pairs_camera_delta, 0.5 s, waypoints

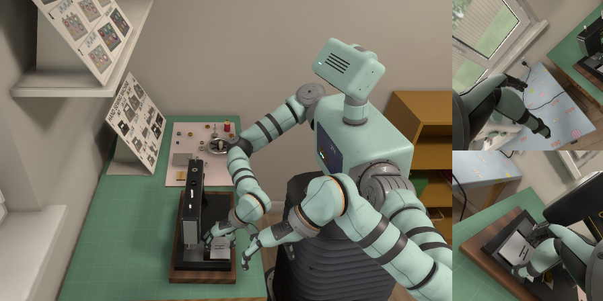R -17 295 1113, 0 78 62, -100 0 0, 55, tips 13 7 105, 20 74 105, 6 75 105. L 89 225 752, -3 80 59, 98 -9 16, 81, tips 13 10 103, 18 -89 104, 3 -90 105. Base. Camera 966, 3 -81 -59

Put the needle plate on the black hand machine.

R: position x=-5 y=+9 z=+4 rotation rx=+2.0 ry=+1.1 rz=-1.0 grip=-14 thumb thumb_x=+1 thumb_y=+19 thumb_z=-2 index index_x=-1 index_y=-11 index_z=+0 middle middle_x=+0 middle_y=-9 middle_z=-1 | L: position x=+0 y=+0 z=+0 | base forward=+0 left=+0 turn_left=+0.0
